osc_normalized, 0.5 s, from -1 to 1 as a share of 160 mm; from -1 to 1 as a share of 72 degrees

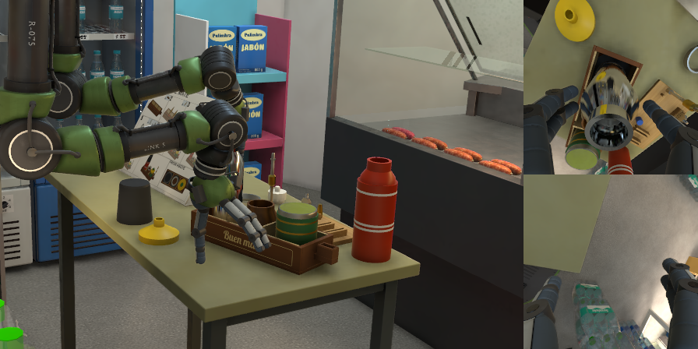R 396 -149 116, 32 -27 -91, 71 -57 41, 126, tips 0 -75 146, 12 74 147, -12 74 147. L 426 230 181, -1 0 -100, 54 84 -1, 84, tips 0 51 145, 12 -49 147, -12 -50 147. Base. Camera 250 -1534 666, 14 95 -28, 99 -13 5

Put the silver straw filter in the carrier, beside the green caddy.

[0.000, 0.000, 0.000, 0.000, 0.000, 0.000, -1.00, 0.000, 0.000, 0.000, 0.000, 0.000, 0.000, 0.000, 0.000, 0.000, 0.001, -0.001, 0.285, 0.000, 0.000, 0.000, -0.34, 0.000, 0.000, 0.000, 0.000, 0.000, 0.000, 0.000, 0.000, 0.000, 0.000, 0.000, 0.000]
